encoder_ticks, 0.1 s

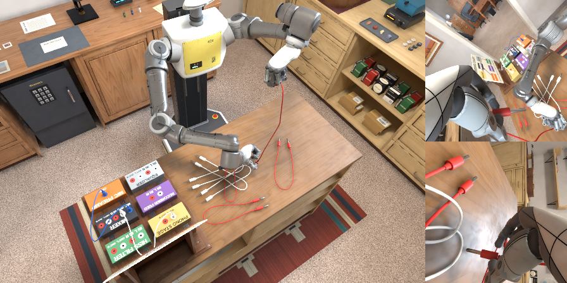R joints 65 33 -49 74 113 -70 -116, 709 -3 47, 41 54 -74, -80 60 -1, 12, tips 17 31 122, 18 71 124, 7 47 80, -11 43 71. L joints 105 40 -40 73 101 -93 -21, 655 39 500, 24 3 -97, -14 99 0, 2, tips 17 -37 122, 19 -62 124, 7 -48 69, -11 -46 61. Torso joints 673. Base. Camera 1238 -532 1288, -49 26 -83, 45 89 2
2792,2425,1490,2886,3337,1251,723,12,17,31,122,18,71,124,7,47,80,-11,43,71,3239,2505,1594,2880,3197,991,1809,2,17,-37,122,19,-62,124,7,-48,69,-11,-46,61,673,0,0,2048

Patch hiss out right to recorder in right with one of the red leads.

2795,2413,1489,2870,3331,1253,716,12,17,31,122,18,72,123,7,47,80,-11,44,71,3239,2505,1594,2881,3197,991,1810,0,18,-42,121,20,-57,121,7,-48,69,-11,-46,61,673,0,0,2048
